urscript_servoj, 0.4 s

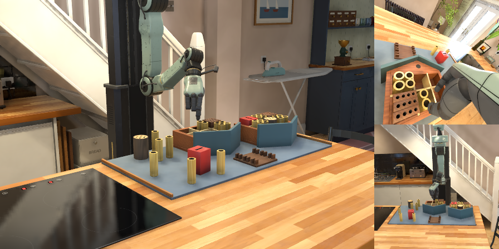R joints 3 -9 134 -24 -98 39, 453 -84 1069, 1 5 -100, 64 -76 -3, 19, tips 20 30 149, 20 83 150, 8 52 83, -13 49 75. Torso joints 831. Base. Camera 1712 -1405 1494, -69 68 -25, 71 71 0
servoj([0.0494, -0.1496, 2.3323, -0.4172, -1.7023, 0.6770])
rq_move(213)
set_thumb([0.020, 0.030, 0.149])
set_index([0.020, 0.083, 0.150])
set_middle([0.008, 0.052, 0.083])
set_ring([-0.013, 0.049, 0.075])
set_torso([0.831])
set_base([0.000, 0.000, 0.0000])

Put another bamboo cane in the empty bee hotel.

servoj([0.2649, -0.0393, 2.2312, -0.3245, -1.6468, 0.4446])
rq_move(197)
set_thumb([0.020, 0.024, 0.149])
set_index([0.020, 0.088, 0.150])
set_middle([0.008, 0.052, 0.089])
set_ring([-0.013, 0.048, 0.079])
set_base([0.000, 0.000, 0.0004])
